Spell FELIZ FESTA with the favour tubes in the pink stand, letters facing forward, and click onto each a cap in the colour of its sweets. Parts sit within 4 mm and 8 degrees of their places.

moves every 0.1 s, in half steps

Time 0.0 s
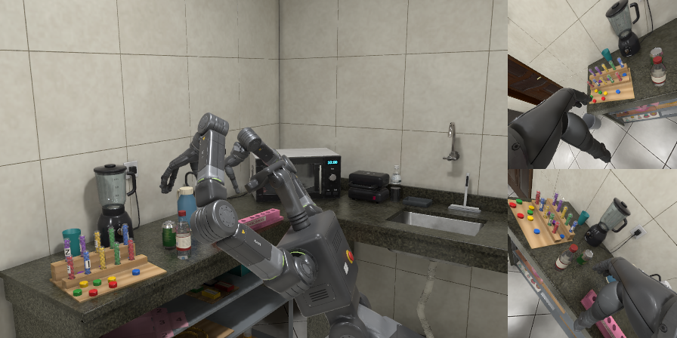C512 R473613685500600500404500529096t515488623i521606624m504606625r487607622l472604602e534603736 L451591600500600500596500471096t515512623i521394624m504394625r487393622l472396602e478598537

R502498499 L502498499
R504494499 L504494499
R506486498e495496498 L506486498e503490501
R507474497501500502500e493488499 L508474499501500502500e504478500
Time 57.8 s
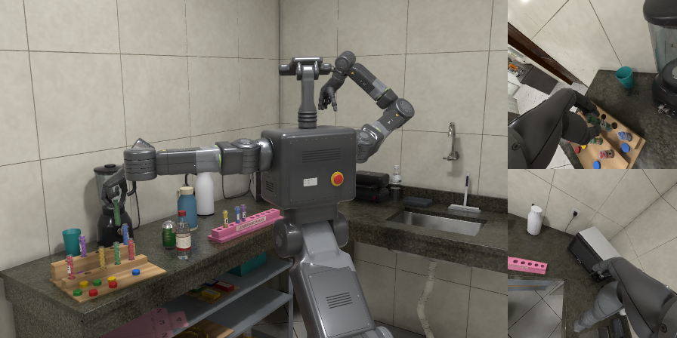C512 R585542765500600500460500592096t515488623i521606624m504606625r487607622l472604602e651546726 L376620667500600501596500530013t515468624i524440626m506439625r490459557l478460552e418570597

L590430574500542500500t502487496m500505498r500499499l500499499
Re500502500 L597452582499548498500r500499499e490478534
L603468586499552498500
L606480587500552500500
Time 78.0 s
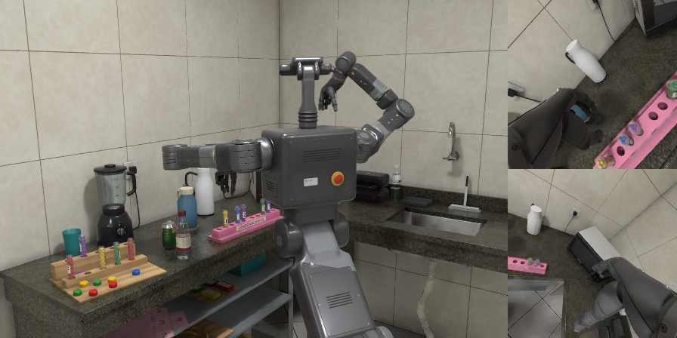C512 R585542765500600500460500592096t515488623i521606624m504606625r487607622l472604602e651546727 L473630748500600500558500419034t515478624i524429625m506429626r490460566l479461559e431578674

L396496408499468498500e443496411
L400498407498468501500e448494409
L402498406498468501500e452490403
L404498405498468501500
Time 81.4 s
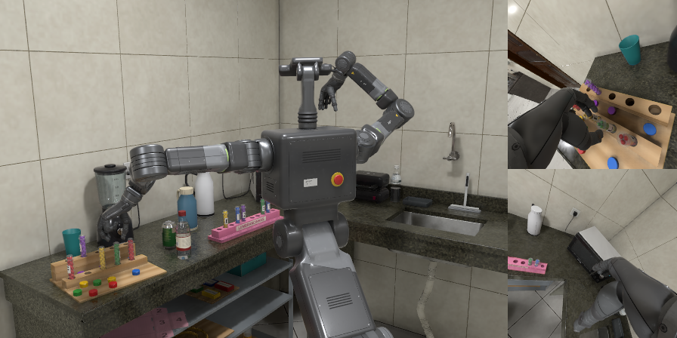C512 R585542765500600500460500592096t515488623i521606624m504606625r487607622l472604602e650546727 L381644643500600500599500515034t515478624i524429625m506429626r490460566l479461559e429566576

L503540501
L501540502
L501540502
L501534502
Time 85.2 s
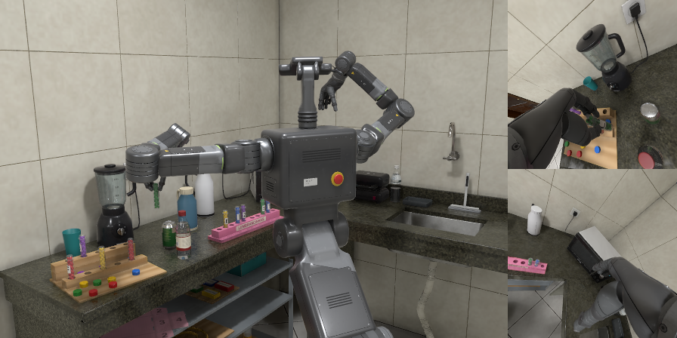C512 R585542765500600500460500592096t515488623i521606624m504606625r487607622l472604602e651546727 L414606676500600499595500468013t515469624i524442625m506440625r490458556l478458551e421569589

L596474595500540500500
L596480595501540497500
L596484595501540497500
L596488595499540498500e481500620
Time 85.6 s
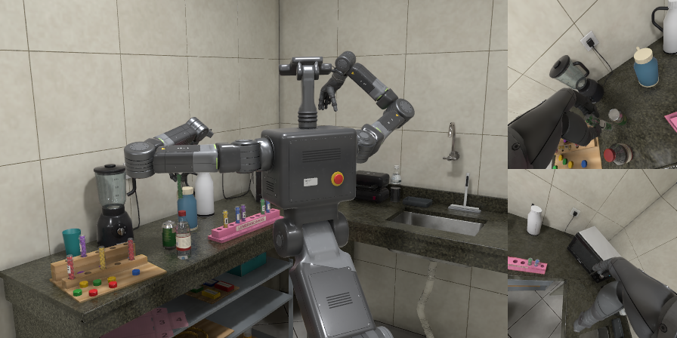C512 R585542765500600500460500592096t515488623i521606624m504606625r487607622l472604602e651546727 L434602695500600499582499443013t515469624i524442625m506440625r490458556l478458551e415569611

L597490597500540500500e492494626
L596494595500540500500e501494620
L598496594502540499500
L598506594502540499500
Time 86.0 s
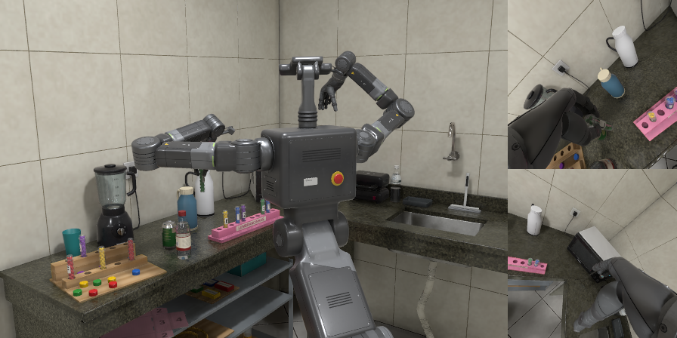C512 R585542765500600500460500592096t515488623i521606624m504606625r487607622l472604602e651546726 L453601714500600499563500422013t515469624i524442625m506440625r490458556l478458551e415569636

L595518591502540499500
L588538585502538499500
L580562576501534497500e532528580
L567588564501528497500e529540562
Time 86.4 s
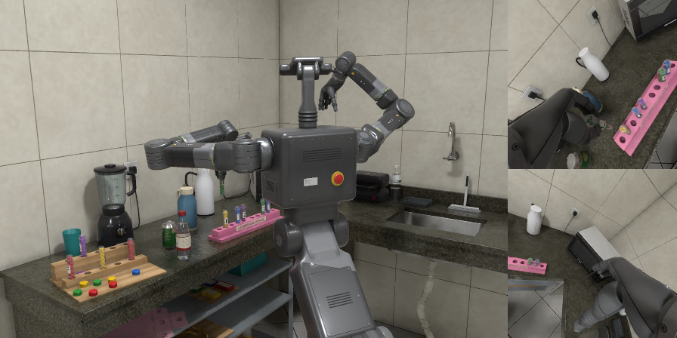C512 R585542765500600500460500592096t515488623i521606624m504606625r487607622l472604602e651546726 L471611731500600499541499409013t515469624i524442625m506440625r490458556l478458551e420573656

L550608549502522499500e523552540
L534616532502514499500e518558523
L519616516502508499500e515558511
L507596506502504499500t499488496i499504499m500508496r499499500
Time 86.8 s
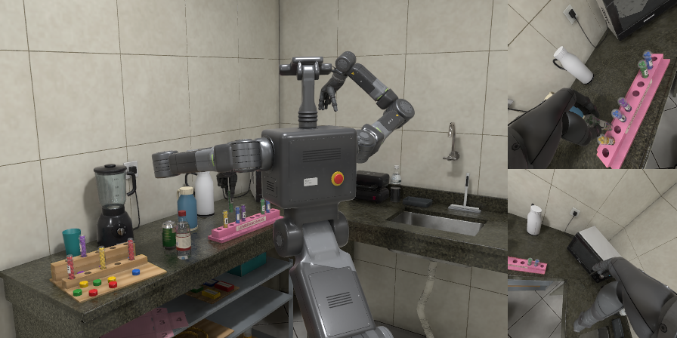C512 R585542765500600500460500592096t515488623i521606624m504606625r487607622l472604602e651546727 L478631737500600499533499406013t515469624i524442625m506440625r490458556l478458551e425583663

L500572500
L499540498
L499518496
hold
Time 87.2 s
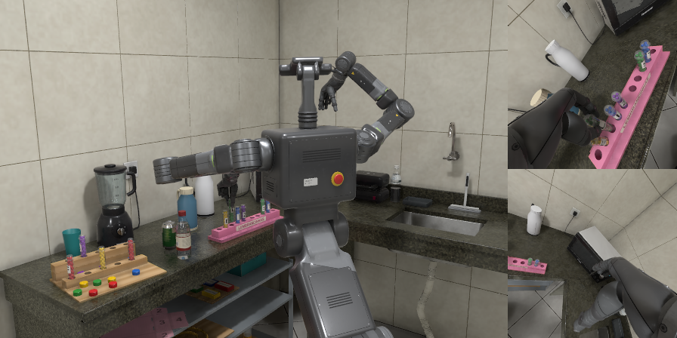C512 R585542765500600500460500592096t515488623i521606624m504606625r487607622l472604602e650546727 L478641738500600499532499405013t515469624i523442625m507440625r489457556l478458551e426589662

hold
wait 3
L498498494
hold
L498498494
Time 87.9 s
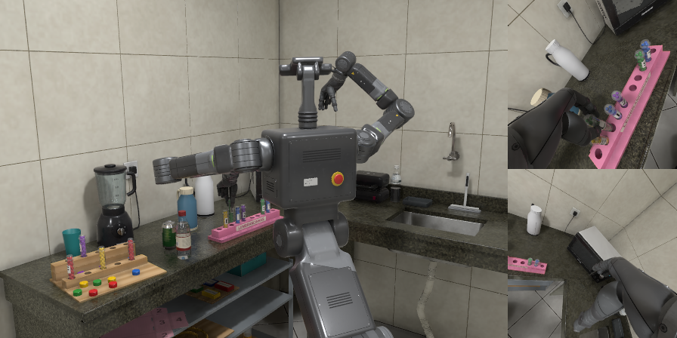C512 R585542765500600500460500592096t515488623i521606624m504606625r487607622l472604602e650546727 L478641737500600499532499405013t515469624i523442625m507440625r489457556l478458551e425589662

hold
hold
hold
L499502498501506502500
L500506500503510501500
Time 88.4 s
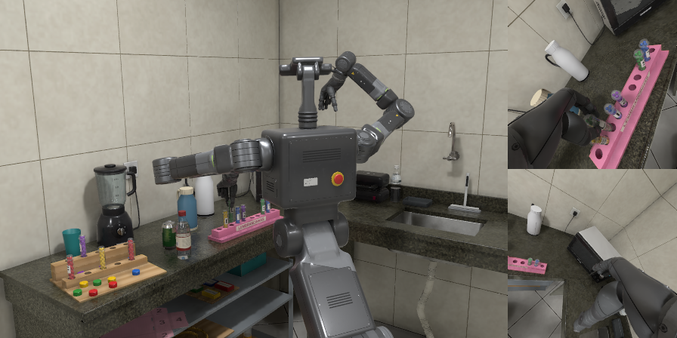C512 R585542765500600500460500592096t515488623i521606624m504606625r487607622l472604602e650546727 L478642737500600500530500405013t515469624i523442625m507440625r489457556l478458551e425589661

L502512499502512499500
L502518499500512500500
L501526497500508500500
L499532498t501488497i500503499m499509496
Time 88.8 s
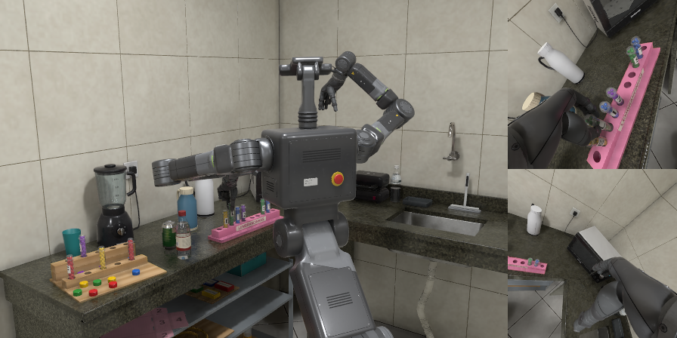C512 R585542765500600500460500592096t515488623i521606624m504606625r487607622l472604602e650546727 L478646737500600500524500403013t515469624i523442625m507440625r489457556l478458551e425590660

L499536498
L499532498
L499518498
hold
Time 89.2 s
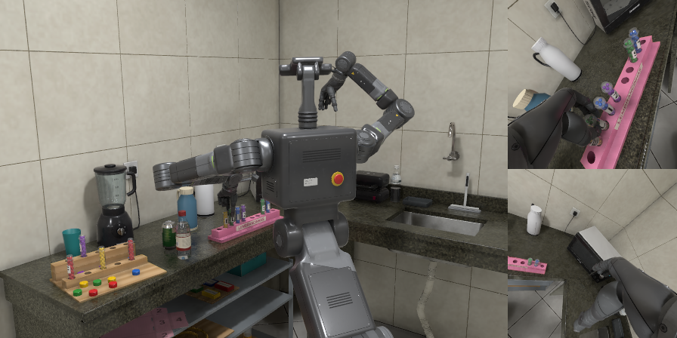C512 R585542765500600500460500592096t515488623i521606624m504606625r487607622l472604602e650546727 L478652737500600500524500403013t515469624i524442625m506440625r489457556l478458551e426594659

hold
L499498498
hold
Lt500494498i500502499m500504498
L499500498t500501500i500501500m500501500
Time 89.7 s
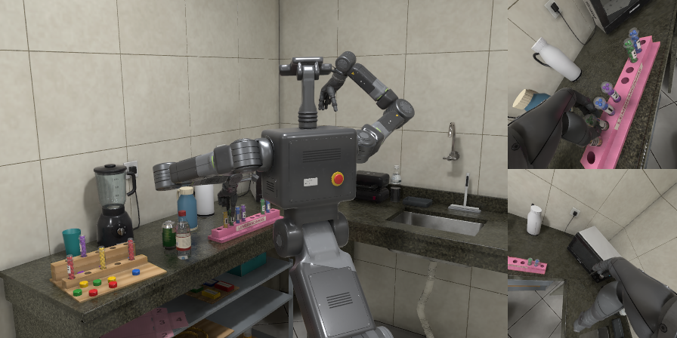C512 R585542765500600500460500592096t515488623i521606624m504606625r487607622l472604602e650546727 L478652737500600500524500403013t515469624i524442625m506440625r489457556l478458551e426594659

Li500499500m500499500e499494503
L499502498t500501500i500498500m500498500
Lt500501500i500497500m500497500
L499500498t500502500i500497500m500497500
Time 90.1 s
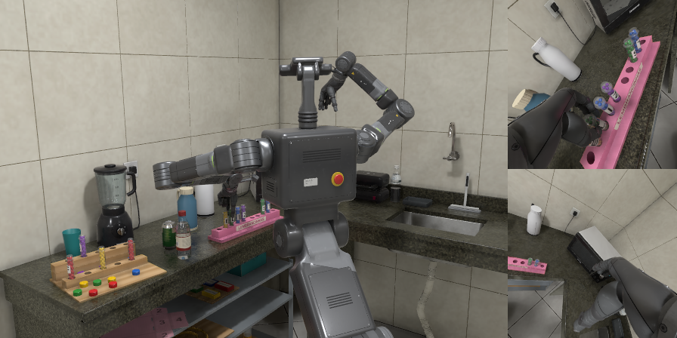C512 R585542765500600500460500592096t515488623i521606624m504606625r487607622l472604602e650546727 L478652737500600500524500403018t515471624i524440625m506438625r489457556l478458551e426593660

L499486498t500508500i500490500m500491500r500502503l500501503
L499468498t500506500i500490500r501503504
L497448497i499493500r500502506l501502506
L491436493500498500500l501501504
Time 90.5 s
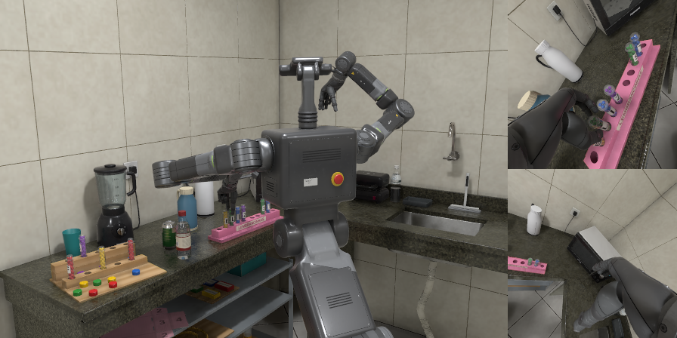C512 R585542765500600500460500592096t515488623i521606624m504606625r487607622l472604602e650546727 L478648737500600500524500403032t515477624i524430625m507430625r490460559l478459553e425591660

L473436481500488500500r500500502l500500503
L444450462500472500500i500499500r500500502l500500502e476468462
L415464444500458500500r500500502
L394474430500448500500r500500502
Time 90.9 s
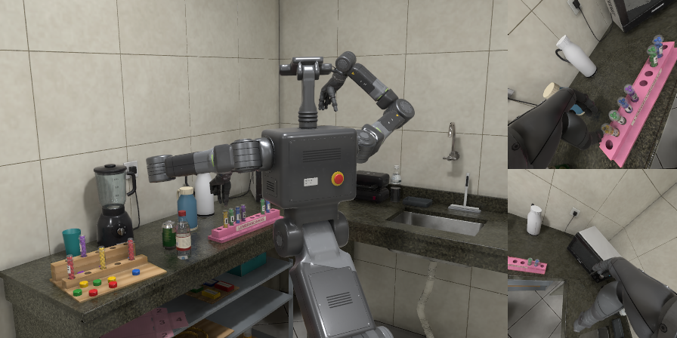C512 R585542765500600500460500592096t515488623i521606624m504606625r487607622l472604602e651546727 L468636731500600501540501408034t515478624i524429625m507429625r490460564l478460558e420585652

L388482424500444500500r500500502l501500501
L384488421498442501500
L386490419498440501500e481478415
L389492417500440500500e485474413
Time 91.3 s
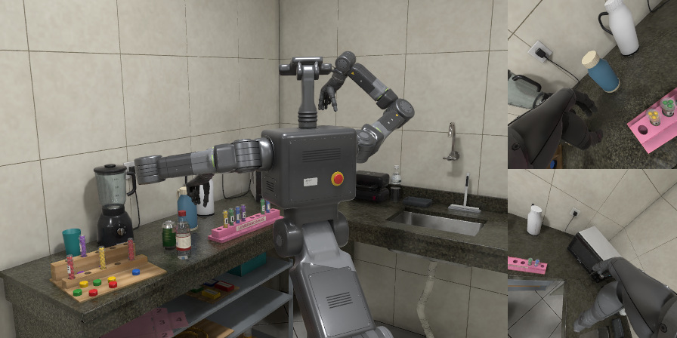C512 R585542765500600500460500592096t515488623i521606624m504606625r487607622l472604602e651546727 L445634715500600500573500431034t515478624i524429625m507429625r490460566l479460559e415582635

L390494415500440500500
L391496412498440501500
L394496409498438501500
L398498407498440501500
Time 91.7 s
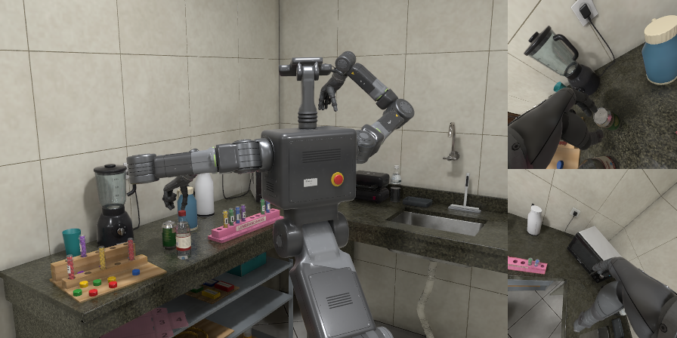C512 R585542765500600500460500592096t515488623i521606624m504606625r487607622l472604602e650546727 L424633698500600500594500467034t515478624i524429625m507429625r490460566l479460559e414578618

L399500405500438500500
L402500401500440500500
L405500398498438501500
L411500396498440501500
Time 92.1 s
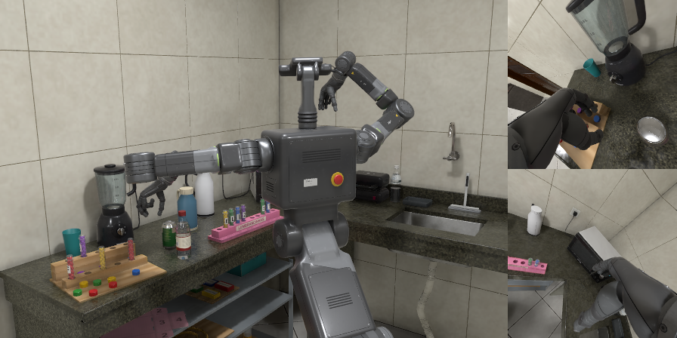C512 R585542765500600500460500592096t515488623i521606624m504606625r487607622l472604602e650546727 L404633678500600500600500509034t515478624i524429625m507429625r490460566l479460559e417574603

L413502395498440501500
L416506392500440500500
L417508391500438500500
L419510390498440501500
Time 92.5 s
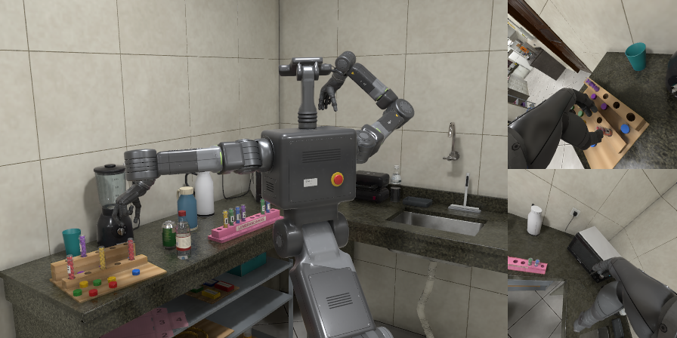C512 R585542765500600500460500592096t515488623i521606624m504606625r487607622l472604602e650546727 L386634656501600501587499550034t515478624i524429625m507429625r490460566l479460559e420570592

L425514394498442501500
L433520404498448501500
L447526422499458503500
L467528449501472502500
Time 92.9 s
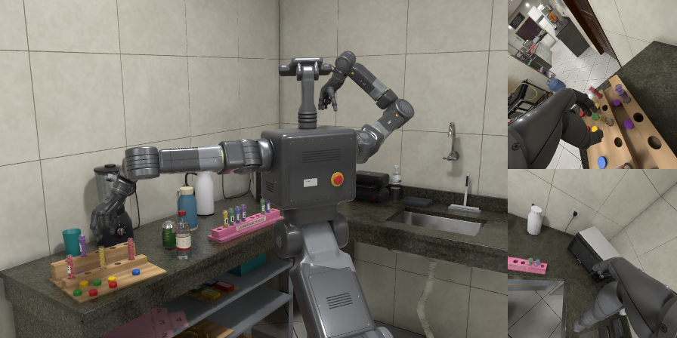C512 R585542765500600500460500592096t515488623i521606624m504606625r487607622l472604602e650546727 L373639637500600500563500577034t515478624i524429625m507429625r490460566l479460559e422568588

L483522474500486500500
L494510491
hold
hold
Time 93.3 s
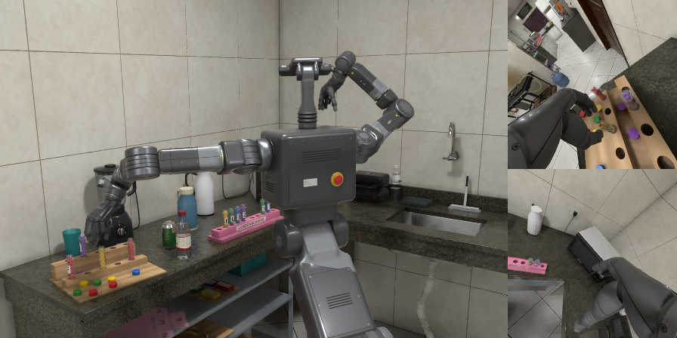C512 R585542765500600500460500592096t515488623i521606624m504606625r487607622l472604602e650546727 L370642633500600500558499581034t515478624i524429625m507429625r490460566l479460559e422568589

hold
hold
L501498504
L504498505
L504498505
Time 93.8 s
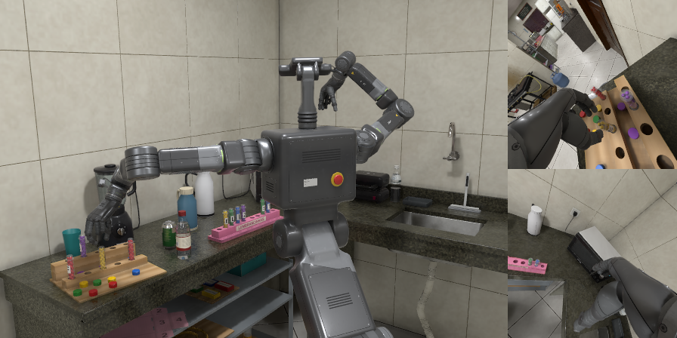C512 R585542765500600500460500592096t515488623i521606624m504606625r487607622l472604602e650546727 L370642633500600500558500581034t515478624i524429625m507429625r490460566l479460559e422568589

hold
hold
L502512499
L504528499498498501500
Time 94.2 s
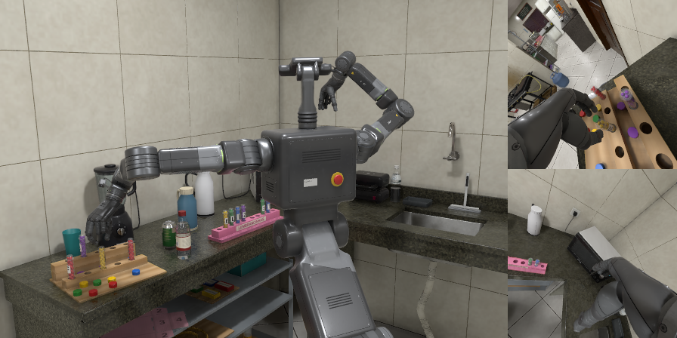C512 R585542765500600500460500592096t515488623i521606624m504606625r487607622l472604602e650546727 L371643634500600500558500581034t515478624i524429625m507429625r490460566l479460559e422568589

L504540499
L502544499
L500540500
L500534500
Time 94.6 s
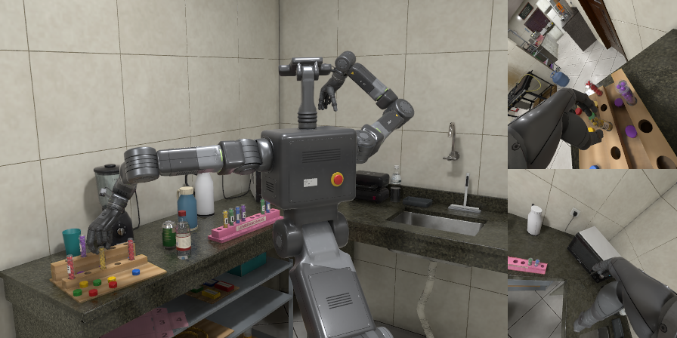C512 R585542765500600500460500592096t515488623i521606624m504606625r487607622l472604602e650546727 L371651633500600499558500582034t515478624i524429625m507429625r490460566l479460559e420570592

L501520502
hold
hold
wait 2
Lt500497500i500502500m500503500
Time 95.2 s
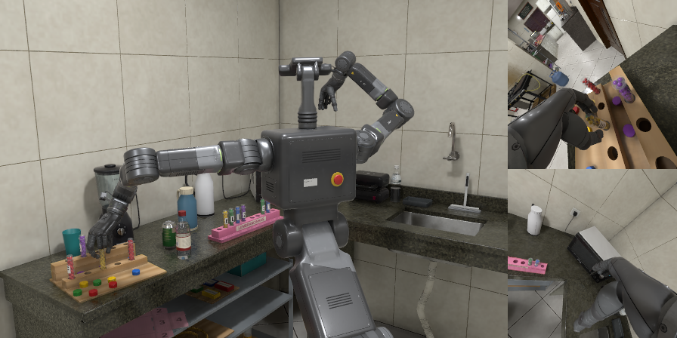C512 R585542765500600500460500592096t515488623i521606624m504606625r487607622l472604602e650546727 L371654633500600499558500582034t515478624i524429625m507429625r490460566l479460559e420571593

Lt500495500i500504500m500505500
Lm500505500
Lt500496500i500504500m500505500
Lt500496500i500504500m500505500
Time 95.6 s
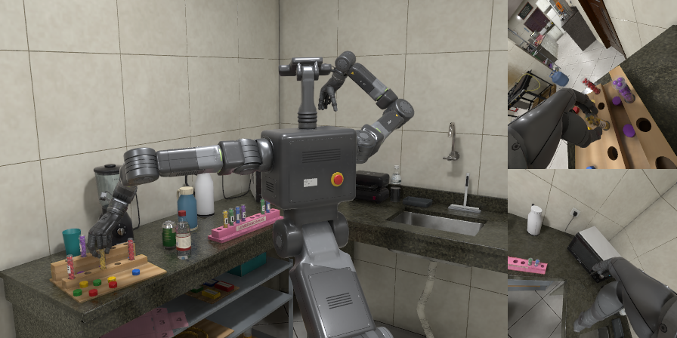C512 R585542765500600500460500592096t515488623i521606624m504606625r487607622l472604602e650546727 L371654633500600500558500582023t515472624i524433625m507435625r490460566l479460559e420571593

Lt500496500i500504500m500505500
Lt500496500i500504500m500505500
Lt500496500i500504500m500506500
Lt500501500i500504500m500500499
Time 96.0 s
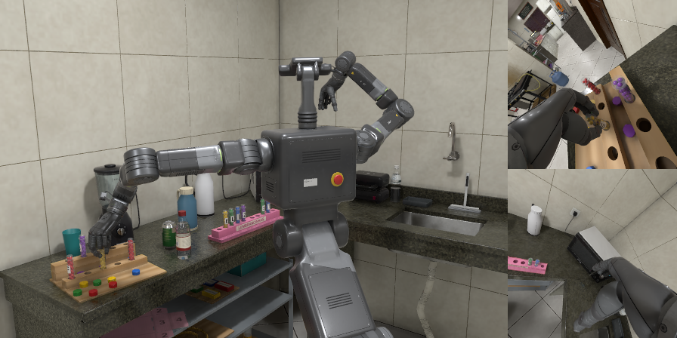C512 R585542765500600500460500592096t515488623i521606624m504606625r487607622l472604602e650546727 L371654633500600499558500582016t516470625i524438625m507439626r490460566l479460559e420571593

Li500504500
Li500505500
Lt500497499i499500500m500501500
Lt500492498i499501499m500503499r500500499
